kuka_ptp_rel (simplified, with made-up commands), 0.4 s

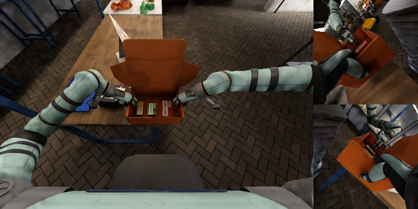R joints 88 71 -98 119 -64 29 119, 401 -112 889, 0 14 -99, 1 99 14, 3, tips 12 33 104, 17 49 105, 3 50 104. L joints 35 48 -25 116 114 -89 -14, 402 126 888, 0 -13 -99, 1 99 -13, 3, tips 13 -33 104, 18 -48 105, 2 -49 104. Torso joints 227. Base. Head 0 50. Camera 143 1 1335, 52 0 -86, 0 -100 0

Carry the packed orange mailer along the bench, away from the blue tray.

R: PTP_REL {A1 -0.19, A2 1.14, A3 0.65, A4 0.16, A5 0.64, A6 1.17, A7 -1.38}
R: GRIP(0.0)
L: PTP_REL {A1 1.25, A2 -0.33, A3 -0.63, A4 0.12, A5 -0.19, A6 0.03, A7 1.25}
L: GRIP(0.0)
